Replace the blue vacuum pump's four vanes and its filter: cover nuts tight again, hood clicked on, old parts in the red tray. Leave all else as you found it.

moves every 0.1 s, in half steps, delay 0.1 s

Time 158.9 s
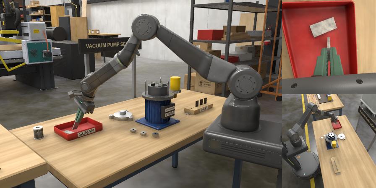C514 R426615556460591515439462569004e511500516

hold
hold
hold
hold
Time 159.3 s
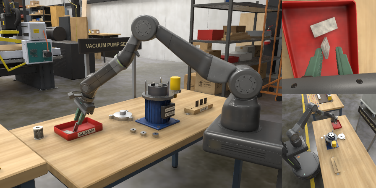C514 R425616556460591515439462569024e511501516

hold
R504484505
R508468514
R520462537499500498500
R534466562498500497500
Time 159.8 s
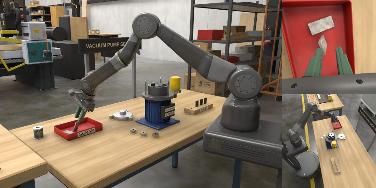C514 R426611558460591515439462569024e512499516

R543468582498500497500
R553468588499500496500
R561470589498500494500
R565472589498500494500
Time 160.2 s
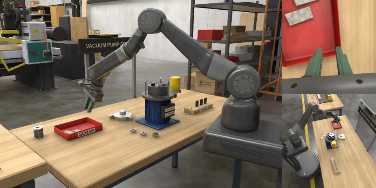C514 R436605575463592513438465570024e517494525

R567472587498500494500
R571474582498500494500
R574474580498500494500
R577474577498500494500
